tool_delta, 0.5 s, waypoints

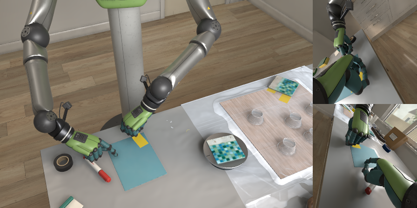R -221 850 618, 17 98 -4, 97 -18 -18, 0, tips 32 78 95, 29 110 121, 5 40 64, -10 37 59, -22 37 54. L -100 847 723, -2 100 -1, 89 2 45, 0, tips 18 -39 105, 21 -51 107, 7 -45 63, -10 -43 56, -22 -42 51. Camera 1598, -1 69 72, 100 2 0

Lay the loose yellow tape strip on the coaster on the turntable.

R500497504502500500500t501500499i500495502m500500500r500500500l500500500 L498500490500500500500t501493498i500508496m500500501r500500500l500500500
